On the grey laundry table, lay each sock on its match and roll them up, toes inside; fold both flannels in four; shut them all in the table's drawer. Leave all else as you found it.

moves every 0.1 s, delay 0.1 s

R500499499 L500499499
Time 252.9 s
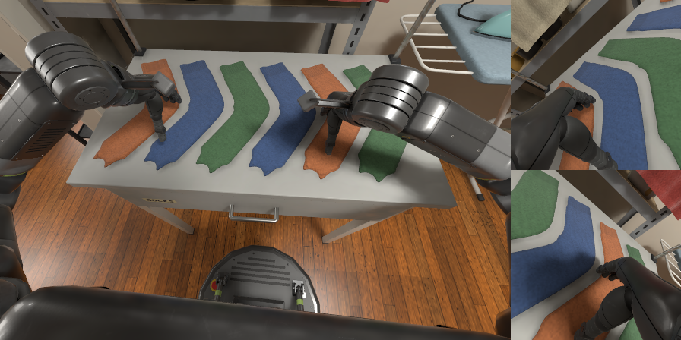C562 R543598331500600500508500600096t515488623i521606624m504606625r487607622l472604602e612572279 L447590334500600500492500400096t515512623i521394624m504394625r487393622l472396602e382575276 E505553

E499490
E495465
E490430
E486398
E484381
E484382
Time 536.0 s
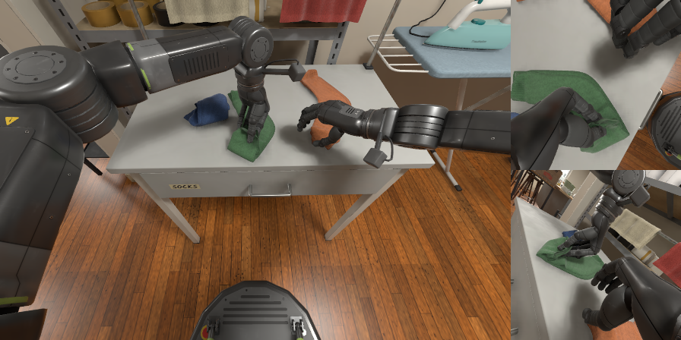C554 R535592345465589529432455557041t515519625i521574625m504575625r487575622l473577609e624530272 L497596346474581447465441427000t517462625i523447626m507450626r487453622l472451609e437538307 E500546

L502503501504500498500t498506499i499490500m499489500r499482501l499483501e498498500
L501500502508500496500t498515499i499487499m500484500r500480501l499480500
L500498501510500495500t499518500i499482498m500486500r501488500l502486499
L500497501511500494500t499513500i499487499m499488500r501492499l502493499
L500497501511500494500t500504500i499494500m499494500l501497499
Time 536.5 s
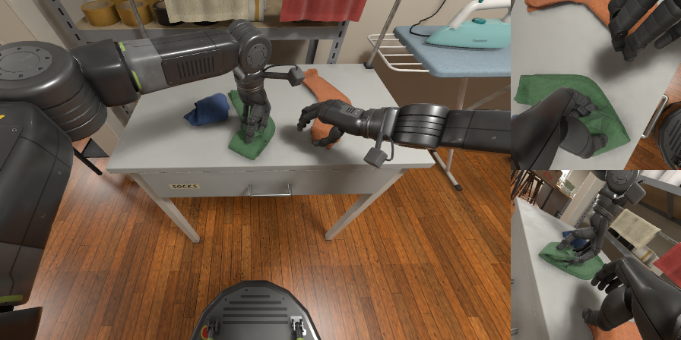C554 R535592345465589529432455557041t515519625i521574625m504575625r487575622l473577609e624530272 L498597347478587456462451422028t515476624i521432625m505434625r488432622l472429610e434537307 E500546

L500497500511500494500i500499500
L500498499510500495500t500499500l500499500
L499498500511500495500
L499498500511500494500
L499497499511500494500
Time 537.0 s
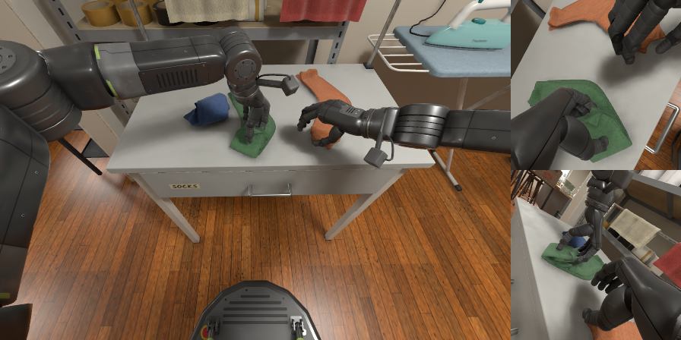C554 R535592345465589529432455557041t515519625i521574625m504575625r487575622l473577609e624530272 L499597349486595473458469415033t515478624i521429625m504429625r488429622l472427609e425536305 E500546

L499495498510500494500
L499494497510500495500
L498493496511500495500e484496494
L497493496511500495500e485496494
L497493495510500494500e483497493
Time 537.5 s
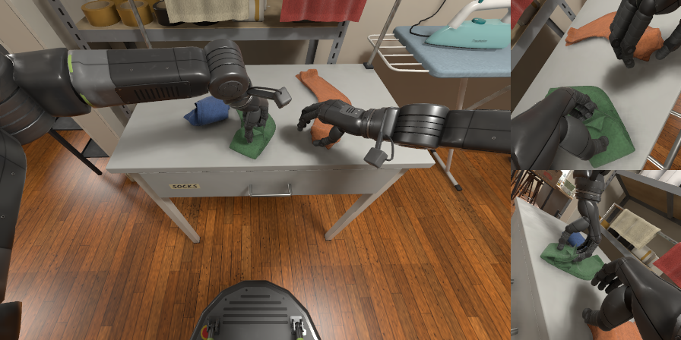C554 R535592345465589529432455557041t515519625i521574625m504575625r487575622l473577609e624530272 L499595349495599490456489411033t515477624i521429625m504429625r488429622l472427609e418536303 E500546

L497493495510500494500
L497492494511500494500
L497492495510500495500
L497495496507500497500
hold
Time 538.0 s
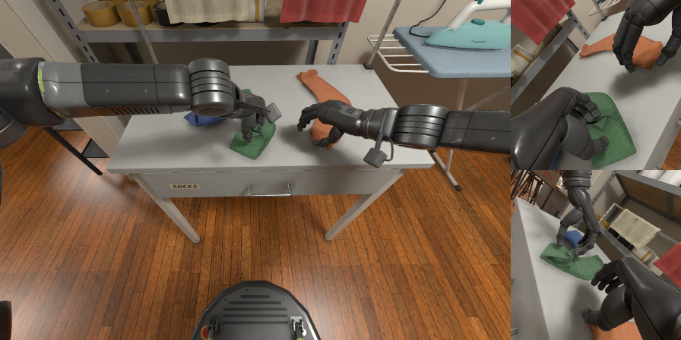C554 R535592345465589529432455557041t515519625i521574625m504575625r487575622l473577609e624530272 L498592347503600507456508411033t515477624i521429625m504429625r488429622l472427609e410535300 E500546

L499499499
hold
hold
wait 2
L498499499
hold
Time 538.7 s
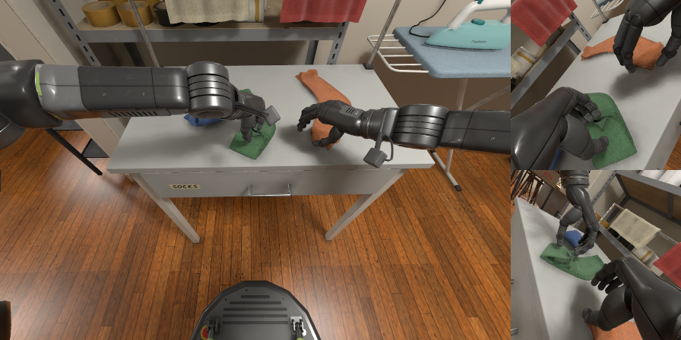C554 R535592345465589529432455557041t515519625i521574625m504575625r487575622l473577609e624530272 L498592347504600508456509411033t515477624i521429625m504429625r488429622l472427609e409536299 E500546

hold
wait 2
R499499498 L499499498 B501500500
R499499496 L499499496 B503500500
R499499494 L499499494 B505500500
R499499493 L499499493 B507500500
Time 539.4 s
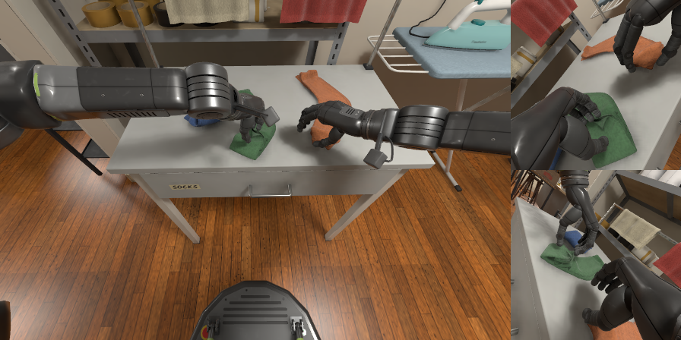C554 R535592344465589529432455557041t515519625i521574625m504575625r487575622l473577609e624530272 L498592347504600508456509411033t515477624i521429625m504429625r488429622l472427609e409536299 E500546

R499499491 L500499491 B508500500
R499498489 L500499489 B510500500
R499498487 L500499486 B512500500
R500498485 L499499485 B513500500
R499500484 L499499485 B514500500
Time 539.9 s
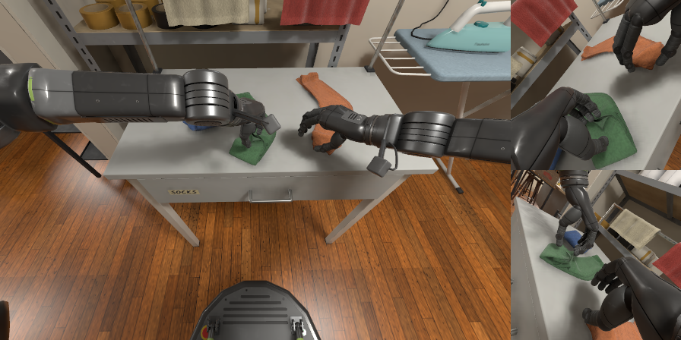C554 R535592340465589530432454557041t515519625i521574625m504575625r487575622l473577609e626532268 L498592342504600508456509411033t515477624i521429625m504429625r488429622l472427609e408536298 E500546

R499499483 L499499483 B516500500
R499499482 L499498482 B517500500
R499499482 L499499482e497495498 B517500500
R499499481 L499499482 B517500499
R499498481 L499499480 B517500499
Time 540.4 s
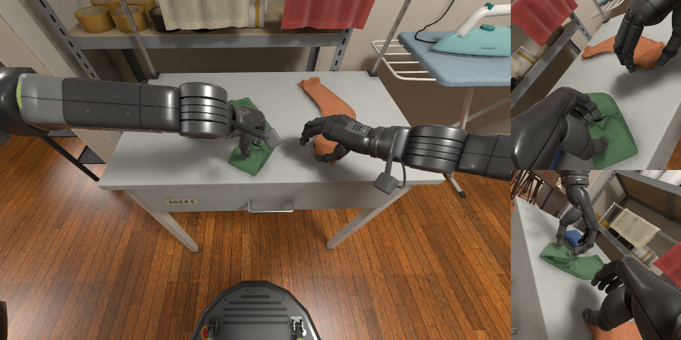C554 R535592332465589530432454557041t515519625i521574625m504575625r487575622l473577609e630535262 L498592334504600508456509411033t515477624i521429625m504429625r488429622l472427609e407536297 E500546

R500499482 L499500481 B517500500
R499499482 L500499481 B517500500
R499499483 L499499483 B516500500
R498499483 L499499483 B515500500
R499499484 L499499484 B514500500
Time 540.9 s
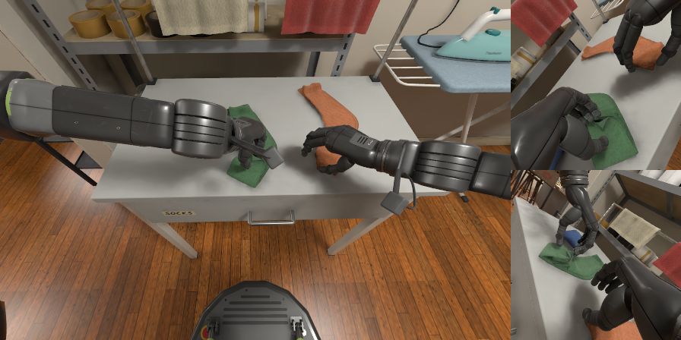C554 R535592324465589530432454557041t515519625i521574625m504575625r487575622l473577609e633538257 L498592326504600508456509411033t515477624i521429625m504429625r488429622l472427609e406535297 E500546

R499499485 L500499485 B513500500
R499499487 L500499487 B512500500
R499499489 L499500489 B511500500
R499499490 L499499490 B509500500
R499499492 L499499492 B507500500
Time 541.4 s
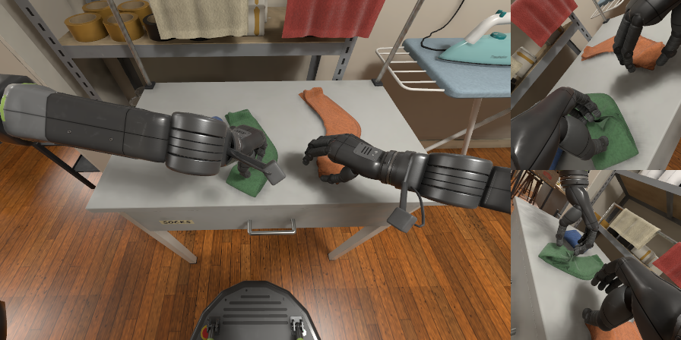C554 R535592318465589530432454557041t515519625i521574625m504575625r487575622l473577609e635541252 L498592320504600508456509411033t515477624i521429625m504429625r488429622l472427609e406535297 E500546

R499499494 L499499494e501496500 B504500500
R499499495 B502500500
hold
hold
hold
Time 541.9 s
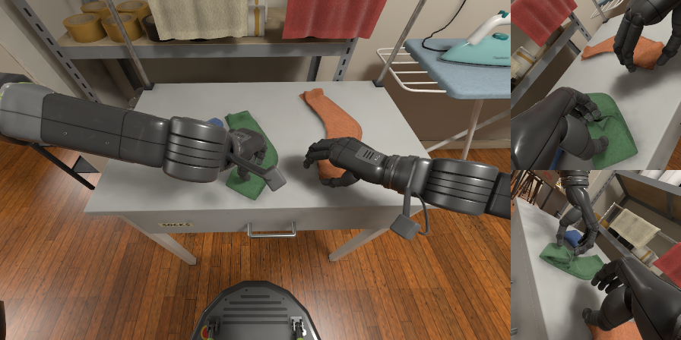C554 R535592316465589530432454557041t515519625i521574625m504575625r487575622l473577609e635542251 L498592318504600508456509411033t515477624i521429625m504429625r488429622l472427609e407534298 E500546

L497498495501500499500t500501500i500499500m500499500r500499500l500499500
R499499499 L494497490502501498500
L491496486504501498500
L490497485505501498500
L491498485505501498500
